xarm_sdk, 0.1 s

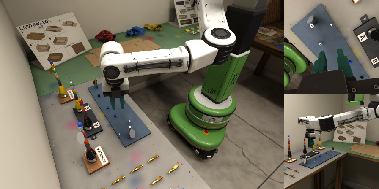R 842 109 966, 0 0 -100, 91 -41 0, 25. Base. Camera 1029 573 1447, -42 -63 -65, -84 55 0
arm.set_servo_cartesian([842.0, 108.6, 966.0, 179.8, -0.1, 65.7])
arm.set_gripper_position(226)
base.move(0.0, 0.0, 0.0)

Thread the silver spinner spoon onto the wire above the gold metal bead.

arm.set_servo_cartesian([835.9, 141.2, 953.6, 179.8, 0.0, 75.7])
base.move(-0.1, 0.1, 0.0)
